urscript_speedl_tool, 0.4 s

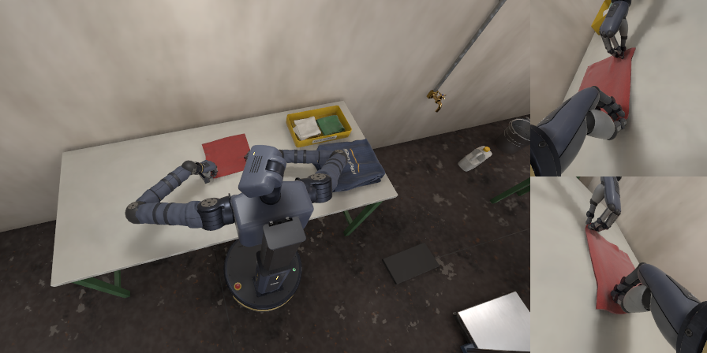R -31 1354 872, -29 93 21, -92 -34 22, 0, tips 14 46 123, 22 51 126, 5 51 125, -13 47 122, -27 49 109. L -234 1339 767, 0 100 0, -67 0 -75, 1, tips 17 -42 122, 21 -58 125, 4 -57 125, -12 -53 122, -27 -54 109. Base. Camera 2170, 4 87 50, 100 -5 0

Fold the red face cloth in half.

speedl(in_tool([0.002, 0.001, -0.002, 0.00, 0.00, 0.00]), a=5) # right
rq_move(255) # right
set_thumb([0.000, 0.000, 0.000]) # right
set_index([0.000, 0.000, 0.000]) # right
set_middle([0.000, 0.000, 0.000]) # right
set_ring([0.000, 0.000, 0.000]) # right
set_little([0.000, 0.000, 0.000]) # right
speedl(in_tool([0.001, 0.004, 0.003, -0.01, 0.02, 0.02]), a=5) # left
rq_move(255) # left
set_thumb([0.000, 0.000, 0.000]) # left
set_index([0.000, 0.000, 0.000]) # left
set_middle([0.000, 0.000, 0.000]) # left
set_ring([0.000, 0.000, 0.000]) # left
set_little([0.000, 0.000, 0.000]) # left
set_base([0.000, 0.000, 0.000])
